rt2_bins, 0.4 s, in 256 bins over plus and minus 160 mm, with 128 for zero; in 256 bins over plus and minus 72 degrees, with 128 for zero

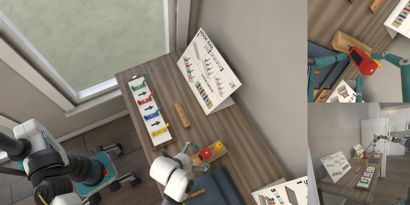R 612 -376 214, 57 -1 -82, 82 -2 57, 69, tips 0 -41 200, 35 21 200, -35 21 200. Base. Camera 429 -459 1176, 15 40 -90, 85 -51 -9

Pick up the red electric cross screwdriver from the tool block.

0 152 128 94 128 128 128 153 128 128 128 128 128 128 128 128 128 128 128 128
